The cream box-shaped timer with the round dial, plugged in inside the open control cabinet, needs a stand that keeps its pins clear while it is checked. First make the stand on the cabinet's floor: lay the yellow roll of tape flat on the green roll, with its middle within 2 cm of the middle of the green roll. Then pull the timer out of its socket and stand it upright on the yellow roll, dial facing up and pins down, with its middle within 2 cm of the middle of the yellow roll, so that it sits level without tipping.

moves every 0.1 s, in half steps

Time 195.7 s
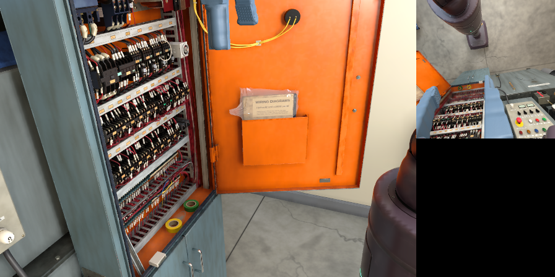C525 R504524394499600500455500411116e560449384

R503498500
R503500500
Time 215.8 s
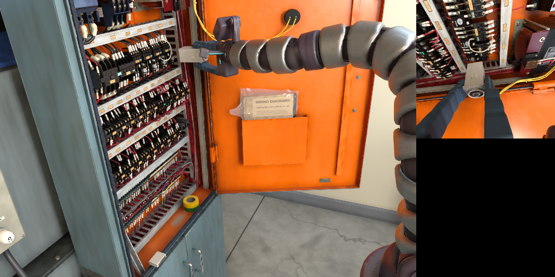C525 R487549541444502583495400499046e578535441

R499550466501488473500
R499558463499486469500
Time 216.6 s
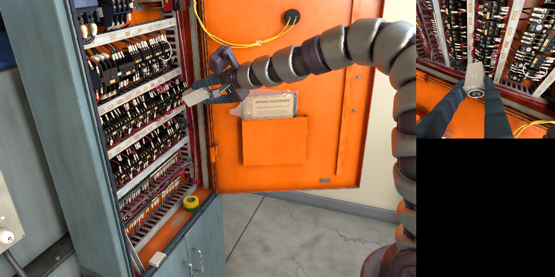C525 R484578531434528570454412491046e579534441

R490574484501484470500
R491576485501484470500
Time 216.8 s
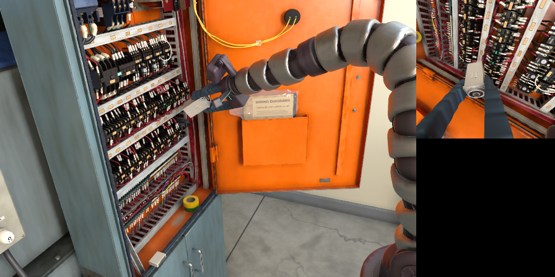C525 R483589530433537565442420486046e577535443

R493578487501484467500
R493580487502484468500
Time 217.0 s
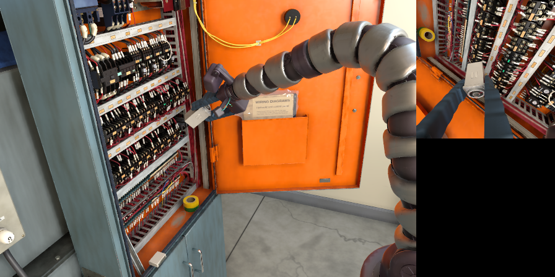C525 R482599529435545561434428482046e573536444

R493584487502484468500
R493584487502482468500
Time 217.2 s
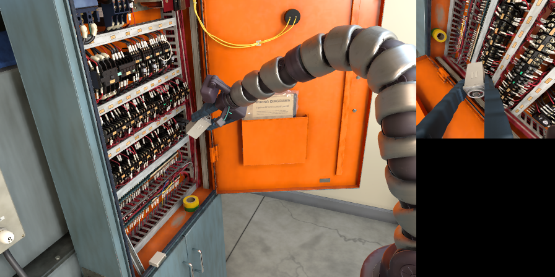C525 R481608528436552557427436476046e570538446

R493584489501482470500
R493590489501482470500
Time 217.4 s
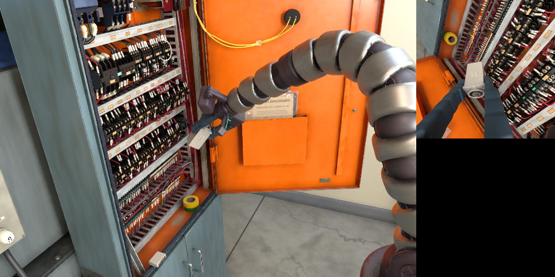C525 R480616527438557554423443472046e566541449

R495586491504482470500
R493588492504482470500
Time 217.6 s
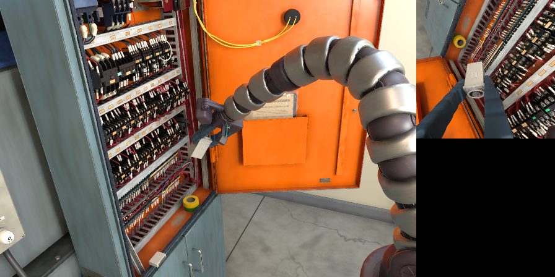C525 R479629526442565549418455464046e561544451

R492590494504482470500
R489588494503482471500e438540519
